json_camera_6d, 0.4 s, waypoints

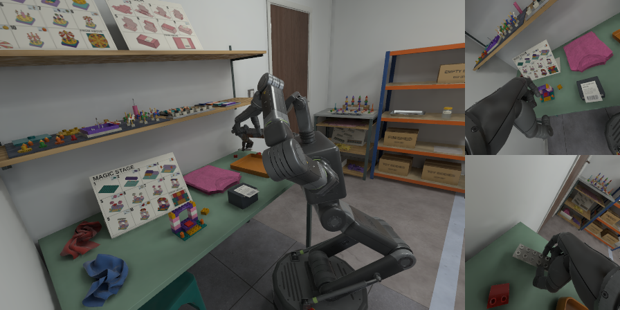R 108 -39 1873, -9 88 46, 54 -34 77, 16, tips 17 25 107, 18 67 108, 6 45 63, -10 43 56, -22 42 51. L 61 -66 888, 10 94 34, 90 6 -43, 28, tips 16 -17 106, 16 -77 107, 6 -44 74, -10 -40 66, -21 -39 60. Base. Camera 648, -9 -94 -34
{"right": {"position": [0.108, -0.039, 1.873], "rotation": [-0.835, -0.320, 0.447, 0.542, -0.341, 0.768], "gripper": 0.016, "thumb": [0.017, 0.025, 0.107], "index": [0.018, 0.067, 0.108], "middle": [0.006, 0.045, 0.063], "ring": [-0.010, 0.043, 0.056], "little": [-0.022, 0.042, 0.051]}, "left": {"position": [0.061, -0.066, 0.888], "rotation": [0.419, -0.345, 0.840, 0.903, 0.061, -0.426], "gripper": 0.028, "thumb": [0.016, -0.017, 0.106], "index": [0.016, -0.077, 0.107], "middle": [0.006, -0.044, 0.074], "ring": [-0.010, -0.040, 0.066], "little": [-0.021, -0.039, 0.060]}, "base": [0.000, 0.000, 0.000]}

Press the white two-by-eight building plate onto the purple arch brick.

{"right": {"position": [0.040, -0.020, 1.738], "rotation": [-0.988, -0.152, 0.035, 0.088, -0.352, 0.932], "gripper": 0.001, "thumb": [0.017, 0.028, 0.106], "index": [0.018, 0.061, 0.106], "middle": [0.006, 0.045, 0.063], "ring": [-0.011, 0.043, 0.055], "little": [-0.022, 0.042, 0.051]}, "left": {"position": [0.061, -0.066, 0.888], "rotation": [0.419, -0.346, 0.839, 0.903, 0.061, -0.426], "gripper": 0.028, "thumb": [0.016, -0.017, 0.106], "index": [0.016, -0.077, 0.107], "middle": [0.006, -0.044, 0.074], "ring": [-0.010, -0.040, 0.066], "little": [-0.021, -0.039, 0.060]}, "base": [0.000, 0.000, 0.000]}
